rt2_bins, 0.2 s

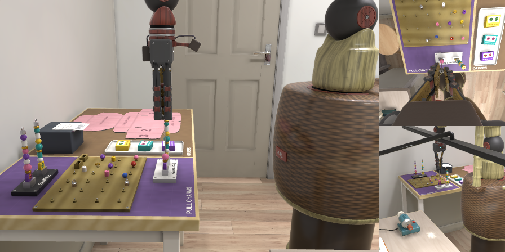R 540 -4 174, 0 0 -100, -22 -98 0, 12. Base. Camera 661 808 368, -22 -94 -27, -97 22 1

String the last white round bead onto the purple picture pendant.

0 125 129 124 128 128 128 238 128 128 128
